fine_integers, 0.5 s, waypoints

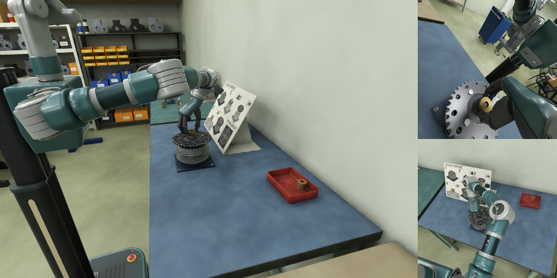R 495 -3 145, 1 0 -100, -94 -33 0, 29, tips 15 25 124, 24 68 125, 6 69 125, -10 42 56, -22 42 51. Base. Camera 310 -816 480, 28 87 -41, 95 -32 -3
49471,-268,14468,-25582,18196,-82,2867,1542,2469,12394,2364,6808,12512,622,6864,12474,-1001,4247,5593,-2206,4234,5087,0,0,0

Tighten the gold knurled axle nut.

49395,-331,14404,-11976,28971,-46,1403,1655,4137,11968,2257,6194,12308,585,6189,12190,-955,4125,5686,-2143,4154,5150,-42,-24,-5
